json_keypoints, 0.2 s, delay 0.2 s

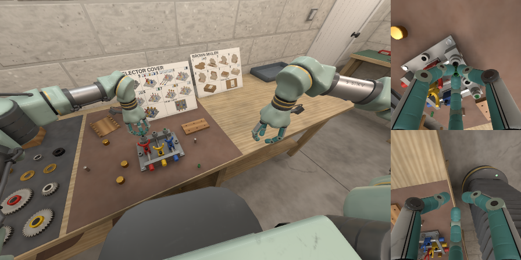R 370 -344 991, 0 0 -100, -88 47 0, 24, tips 0 -20 147, 17 10 147, -17 10 147. L 574 144 919, 0 0 -100, 98 22 0, 7, tips 0 11 147, 9 -5 146, -11 -6 146. Base. Head -12 46. Camera 104 -19 1377, 67 -15 -72, -21 -98 0
{"right": {"points": [370.1, -344.6, 1110.9, 389.8, -354.7, 991.0, 351.0, -334.1, 990.9], "thumb": [0.0, -20.1, 146.9], "index": [17.3, 10.3, 147.0], "middle": [-17.1, 9.7, 147.0]}, "left": {"points": [574.9, 143.7, 1038.6, 587.7, 147.1, 918.5, 561.1, 141.3, 918.6], "thumb": [0.0, 11.2, 146.6], "index": [9.5, -5.3, 146.5], "middle": [-11.0, -6.3, 146.2]}, "base": [0.0, 0.0, 0.000], "head": [-0.215, 0.806]}

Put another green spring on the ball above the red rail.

{"right": {"points": [370.4, -344.7, 1110.8, 390.1, -354.8, 990.8, 351.1, -334.1, 990.8], "thumb": [0.0, -20.4, 146.9], "index": [17.4, 10.4, 147.0], "middle": [-17.2, 9.7, 147.0]}, "left": {"points": [574.2, 145.2, 1027.7, 583.5, 147.8, 907.7, 564.0, 143.5, 907.7], "thumb": [0.0, 4.8, 143.5], "index": [1.5, -1.0, 141.9], "middle": [-3.7, -2.1, 142.2]}, "base": [0.1, 0.0, 0.000]}
